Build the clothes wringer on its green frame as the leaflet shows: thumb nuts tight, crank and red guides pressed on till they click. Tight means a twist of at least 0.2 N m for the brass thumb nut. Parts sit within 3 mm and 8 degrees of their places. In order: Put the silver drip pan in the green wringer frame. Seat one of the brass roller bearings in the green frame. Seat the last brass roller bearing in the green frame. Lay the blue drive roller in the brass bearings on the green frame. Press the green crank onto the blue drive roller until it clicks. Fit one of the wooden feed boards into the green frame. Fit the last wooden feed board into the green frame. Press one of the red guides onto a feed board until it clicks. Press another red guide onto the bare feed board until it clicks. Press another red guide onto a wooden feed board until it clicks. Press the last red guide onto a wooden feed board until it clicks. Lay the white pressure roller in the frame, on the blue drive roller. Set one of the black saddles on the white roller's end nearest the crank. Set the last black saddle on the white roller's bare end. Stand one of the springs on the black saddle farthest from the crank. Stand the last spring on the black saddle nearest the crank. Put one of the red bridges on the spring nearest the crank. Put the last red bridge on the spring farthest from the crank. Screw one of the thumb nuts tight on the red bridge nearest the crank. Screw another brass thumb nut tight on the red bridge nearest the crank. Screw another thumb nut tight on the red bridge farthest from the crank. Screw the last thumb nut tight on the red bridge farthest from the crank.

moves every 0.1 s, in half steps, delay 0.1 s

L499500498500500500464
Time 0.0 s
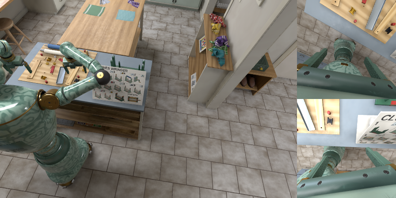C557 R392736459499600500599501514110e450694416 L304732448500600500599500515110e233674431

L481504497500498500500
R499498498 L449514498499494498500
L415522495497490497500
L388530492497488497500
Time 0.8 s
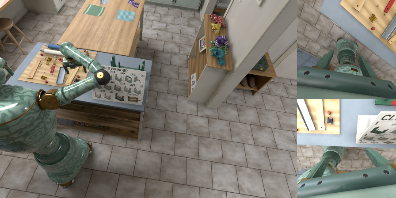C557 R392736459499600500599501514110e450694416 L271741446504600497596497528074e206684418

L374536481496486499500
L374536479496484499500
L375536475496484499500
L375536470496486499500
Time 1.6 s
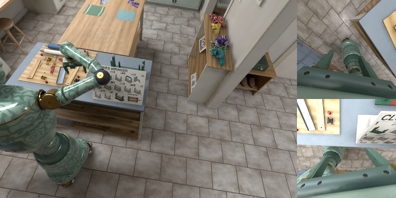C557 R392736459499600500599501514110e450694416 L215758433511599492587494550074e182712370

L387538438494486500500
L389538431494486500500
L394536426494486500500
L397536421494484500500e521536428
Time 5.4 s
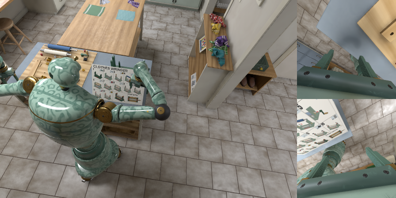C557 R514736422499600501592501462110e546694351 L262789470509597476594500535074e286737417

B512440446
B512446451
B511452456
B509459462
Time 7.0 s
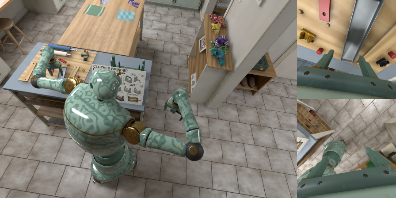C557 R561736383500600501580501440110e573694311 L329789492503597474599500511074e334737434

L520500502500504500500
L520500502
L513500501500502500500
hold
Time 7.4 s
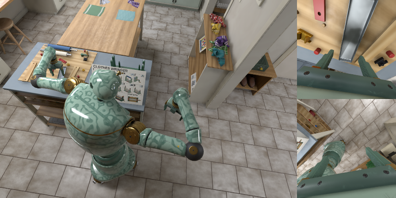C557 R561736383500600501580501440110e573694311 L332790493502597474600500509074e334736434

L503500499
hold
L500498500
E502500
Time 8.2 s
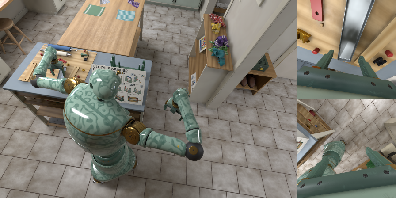C557 R561736383500600501580501440110e573694311 L332789493502597474600500508074e334736434

E631487
E649485
E657485
E654485
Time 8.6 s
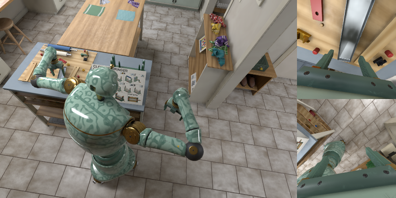C557 R561736383500600501580501440110e573694311 L332789493502597474600500508074e334736434

E642486
E620488
E591491
E555495
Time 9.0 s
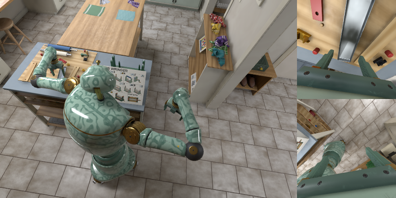C557 R561736383500600501580501440110e573694311 L332789493502597474600500508074e334736434

hold
hold
hold
hold
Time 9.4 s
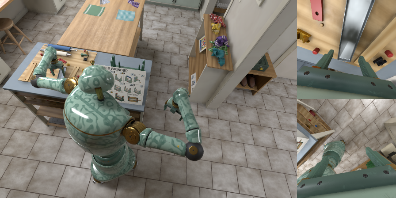C557 R561736383500600501580501440110e573694311 L332789493502597474600500508074e334736434

hold
hold
L499504510
L498512518498498499500
L499526515
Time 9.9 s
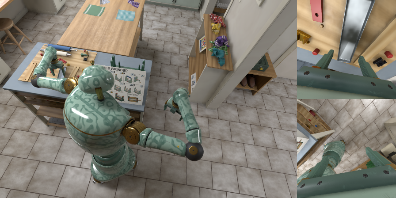C557 R561736383500600501580501440110e573694311 L332791495503596474600500509074e335736437

L502538507e510520509
L500536500e508522502
L500526500e506518500
L500518500e504512501
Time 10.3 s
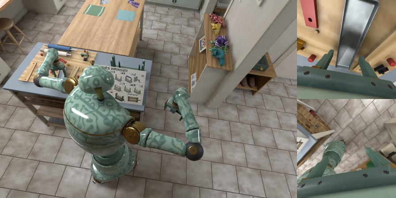C557 R561736383500600501580501440110e573694311 L332797495503596473600500509074e336739438

L500512500e504510501
hold
hold
hold
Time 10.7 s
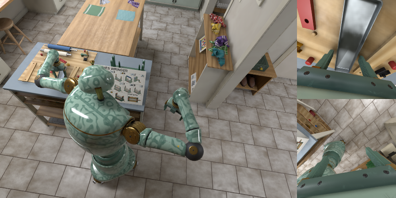C557 R561736383500600501580501440110e573694311 L332799495503596473600500509074e337741438

hold
L500500500499498502460
L501500498499498502460
L501498498500500500460
L500498500501500498490
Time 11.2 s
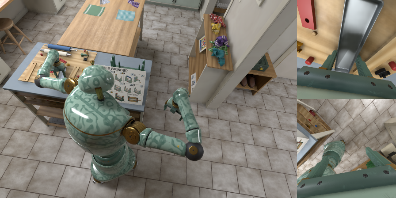C557 R561736383500600501580501440110e573694311 L332799495502596473599501510055e337741438

L502482501500502500490
L508452502500504500490
L530426512503508499500e490464505
L563414525506514496500e494462517
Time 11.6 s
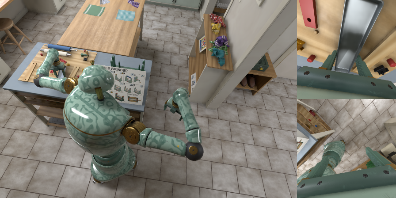C557 R561736383500600501580501440110e573694311 L334793496502596474600500508055e335736438

L589416535506520496500e501458530
L604424542506522494500e509458545
L610430542508524494500e514456553
L613434541508524494500e520458555
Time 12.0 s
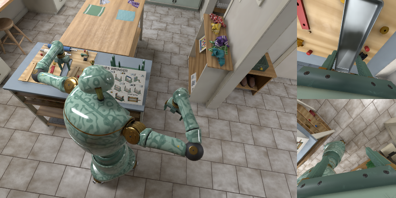C557 R561736383500600501580501440110e573694311 L350778503501598478600498496055e336730443

L614436537508524496500e527460559
L617438534509524499500
L619442528508526501500
L623446523508528502500
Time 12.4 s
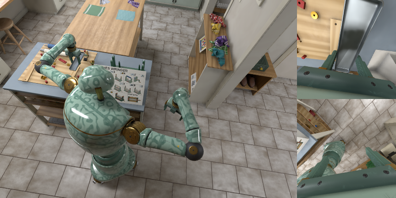C557 R561736383500600501580501440110e573694311 L373765511500599484597497478055e341721456

L623450517508530502500
L625454511508532502500
L628456506508536502500
L628458506507538504500
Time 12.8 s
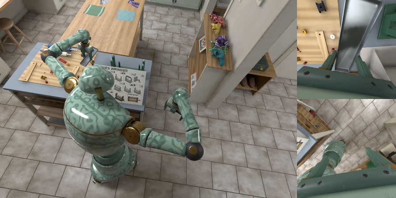C557 R561736383500600501580501440110e573694311 L399755515494599489590501457055e352710469

L627458505505542504500e590444552
L627458505503544503500e598446547
L626456507504548506500e607448539
L627456510504550506500
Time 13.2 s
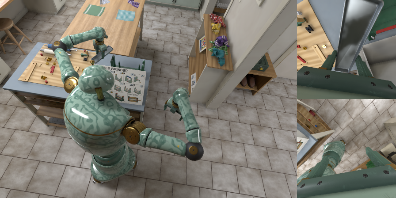C557 R561736383500600501580501440110e573694311 L426746516488599495573506432055e371698480

L628462512503550505500
L630472513498552506500
L623502510496552507500
L609544508496552507500
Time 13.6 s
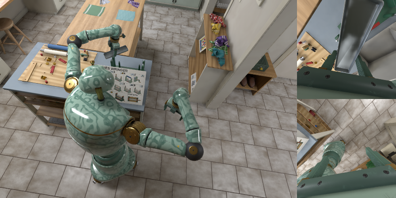C557 R561736383500600501580501440110e573694311 L457739519482598501539508408055e405691487

L584586508494552506500
L553612507492550506500
L528616503492544506500
L512602502494536504500
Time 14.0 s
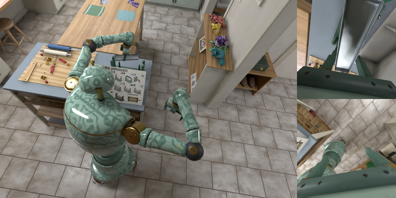C557 R562736383500600501580501440110e573694311 L472758520477597502503503400055e420705489

L504576501497526503500
L500550500499516502500
L500528500499508502500
L500512500
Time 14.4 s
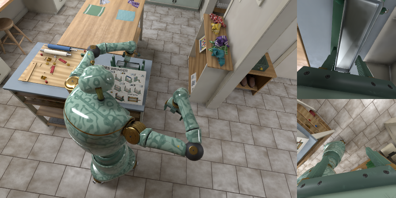C557 R561736383500600501580501440110e573694311 L473772520475597503487500401055e421712489

hold
hold
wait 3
L498496499
hold
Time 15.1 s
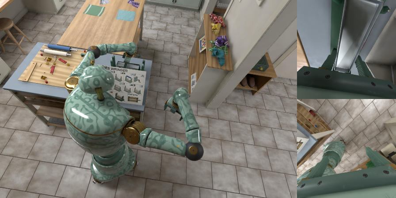C557 R561736383500600501580501440110e573694311 L473774520474597503486500401055e421713489

hold
L501498498
hold
hold
Le501484498
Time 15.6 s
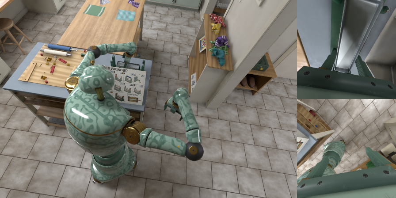C557 R561736383500600501580501440110e573694311 L473773520474597503486500401055e421713489

Le505468497
L499500497e506458496
Le513454494
Le513456492
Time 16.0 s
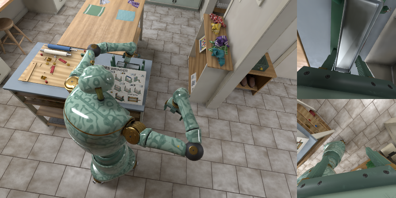C557 R561736383500600501580501440110e573694311 L473774520474597504486500401055e422708488

Le516460490
L498500499498500499500e521460488
Le519460485
hold
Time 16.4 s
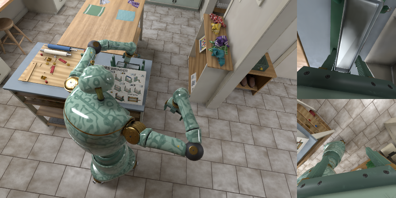C557 R561736383500600501580501440110e573694311 L473774520474597503486500401055e426699486

hold
hold
L500512500
L503530499500498500500e500530506
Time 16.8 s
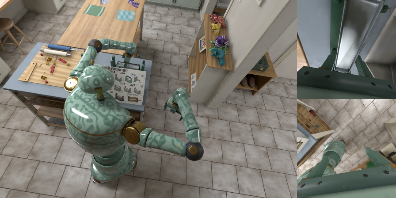C557 R561736383500600501580501440110e573694311 L473774520475597503486500401055e427697485

L503548499e494552511
L500556500501498498500e492558512
L498560499e495556509
L498560499
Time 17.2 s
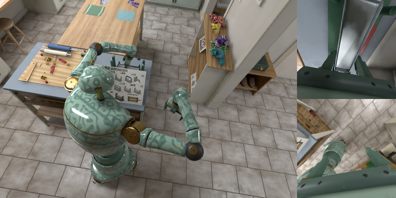C557 R562736383500600501580501440110e573694311 L474783520474597503487499401055e427705487

L500548500
L501534498
L501522498
L499514497
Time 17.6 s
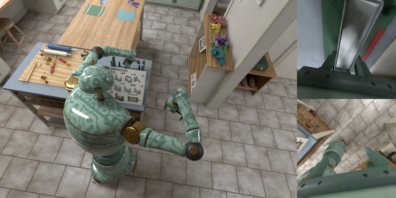C557 R562736383500600501580501440110e573694311 L474793520475597503488500401055e428713487

L500506500
hold
hold
hold
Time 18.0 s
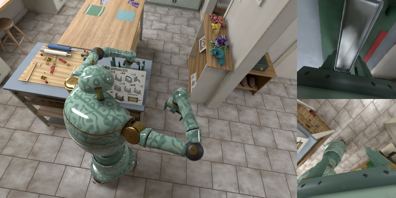C557 R561736383500600501580501440110e573694311 L474796520475597503488500401055e428715487

hold
L498500499499498502500
L498504499
L499506497
L499506497
L498506499
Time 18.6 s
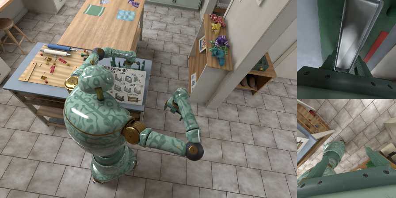C557 R561736383500600501580501440110e573694311 L474797520474597502488499401055e429715487

L498508499
L500508500
L500510500
L500500500500500500500
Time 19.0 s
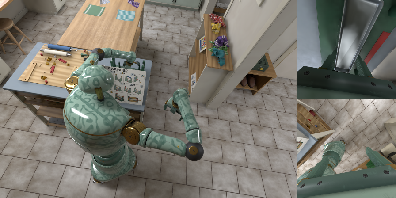C557 R561736382500600501580501440110e573694311 L473798520474597503488500401055e429716487

hold
hold
hold
hold
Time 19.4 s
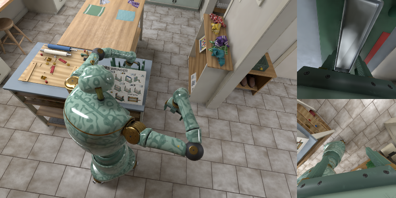C557 R561736383500600501580501440110e573694311 L474798520474597503488500401055e429716487

L498500499500500500513
hold
hold
hold
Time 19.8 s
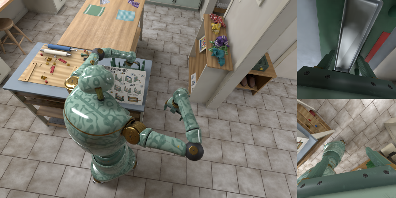C557 R561736383500600501580501440110e573694311 L473798520474597503488500401068e429716487

L500494500
L500472500
L500446500
L500418500
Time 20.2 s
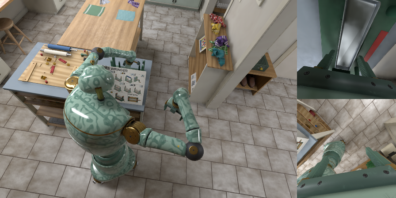C557 R561736383500600501580501440110e573694311 L473794520474597503489500401068e428715487

L500404500
L500414500
L500436500
L500458500
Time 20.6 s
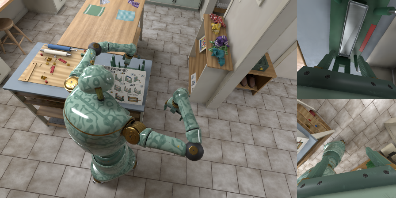C557 R561736383500600501580501440110e573694311 L474776520475597503488500401068e425705487

L500472500
hold
hold
L499500497
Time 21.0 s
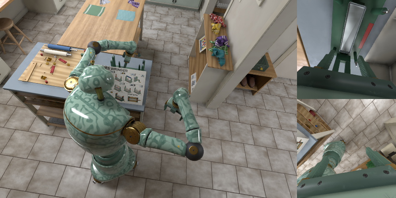C557 R561736383500600501580501440110e573694311 L474772520474597503488500401068e424701487

hold
hold
L500498500
R499490497e500496500 L500490500e501494498
R499478497e500486500 L500476500e497492497
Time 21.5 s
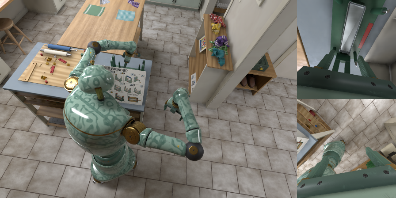C557 R561735383500600501580501440110e573694311 L474771520474597503488500401068e424701487

R499464497e500474500 L498460499e495486496
R499452497501500498500e499466502 L498450499e494480494
R499448497e497462501 L498448499e496476492
R500456500e498464499 L501458498502500501500e498476493
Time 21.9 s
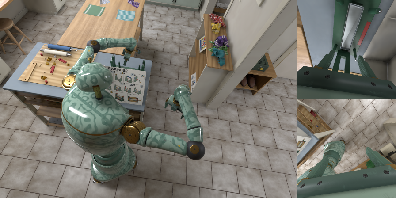C557 R561727382500600501580500440110e573689311 L474762520474597503488500401068e424698486

R500464500e498468499 L500466500e500478494
R501470498e498472499 L500470500500500500500e501480492
R498466499e498468499 L500464500e502476492
R498468499e498466499 L500466500e502476492
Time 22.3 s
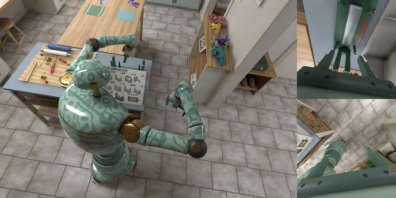C557 R561719382500600501580500440110e572680311 L474754520474597503489500401068e424692484

R500468500e498468499 L500468500e502476492
R501468498e498470499 L500468500e502478494
R500466500e498470499 L500468500e502478494
R500470500e500472500 L498472499e502480494
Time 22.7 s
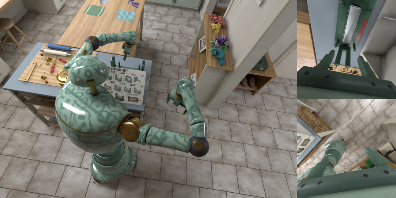C557 R561712382500600501580501440110e572674311 L474747520474597503489500401068e425687483

R500466500e500468500 L498468499e502478492
R500460500e500462500 L500460500e504474493
R500462500e500464500 L500462500e505476491
R500474500e500470500 L501474498e504482493
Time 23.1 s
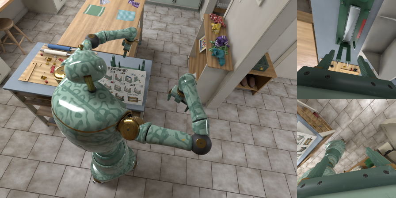C557 R561704383500600501580501441110e571666311 L474740520474597503488500401068e425682481

Re501486498 Le503496497
hold
hold
hold
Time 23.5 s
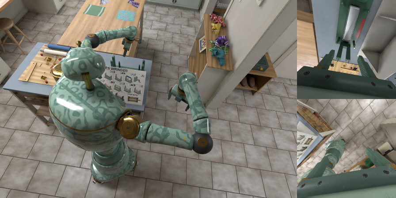C557 R561703383500600501580501440110e572664311 L474739520474597503488500401068e426682481

hold
L466506500501500503477
L432514501501502504500
L400522503501502504500
